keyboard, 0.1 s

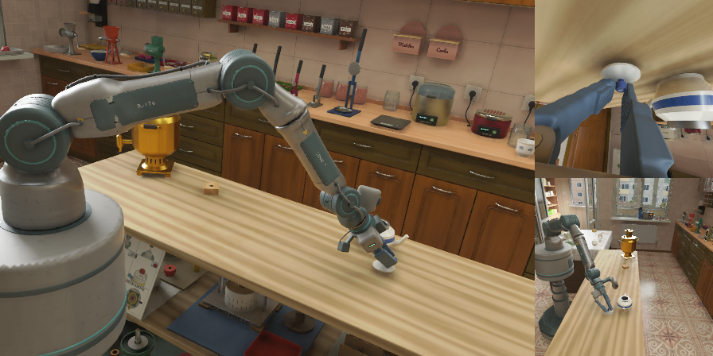R 383 625 1026, 67 72 21, -11 -18 98, 15. Base. Camera 660, 4 39 92, 100 -9 0

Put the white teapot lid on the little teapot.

> d2 r12 w4 x15
